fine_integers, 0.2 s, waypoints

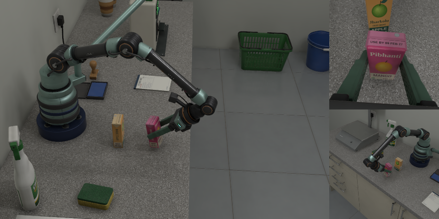R 308 183 76, -66 -39 -64, -50 86 -1, 49. Camera 1153 -535 1007, -59 53 -60, 66 75 1
30804,18254,7567,5905,-22057,2882,4914

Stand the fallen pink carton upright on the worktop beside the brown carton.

29841,18694,6809,5928,-20787,3296,4633
